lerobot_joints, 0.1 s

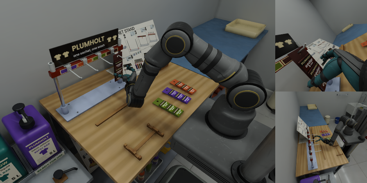R joints -23 55 0 108 61 -82 71, 579 35 157, 100 0 -3, 0 -100 6, 75, tips 13 -4 105, 17 83 105, 4 83 105. Torso joints 587. Base. Camera 35 549 628, 50 -60 -63, -74 -67 4
{"j1.pos": -22.7, "j2.pos": 55.0, "j3.pos": 0.1, "j4.pos": 107.6, "j5.pos": 60.8, "j6.pos": -82.1, "j7.pos": 71.0, "grip.pos": 93, "thumb_x.pos": 12.7, "thumb_y.pos": -4.4, "thumb_z.pos": 104.7, "index_x.pos": 17.4, "index_y.pos": 82.7, "index_z.pos": 105.2, "middle_x.pos": 3.5, "middle_y.pos": 83.2, "middle_z.pos": 105.4, "t1.pos": 586.7, "forward.pos": 0.0, "left.pos": 0.0, "turn_left.pos": 0.0}

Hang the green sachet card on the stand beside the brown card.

{"j1.pos": -22.5, "j2.pos": 45.9, "j3.pos": 2.2, "j4.pos": 118.0, "j5.pos": 63.8, "j6.pos": -78.6, "j7.pos": 66.3, "grip.pos": 100, "thumb_x.pos": 13.1, "thumb_y.pos": -7.3, "thumb_z.pos": 104.6, "index_x.pos": 17.3, "index_y.pos": 85.8, "index_z.pos": 105.2, "middle_x.pos": 3.9, "middle_y.pos": 86.6, "middle_z.pos": 105.2, "t1.pos": 586.8, "forward.pos": -0.1, "left.pos": 0.1, "turn_left.pos": 0.0}
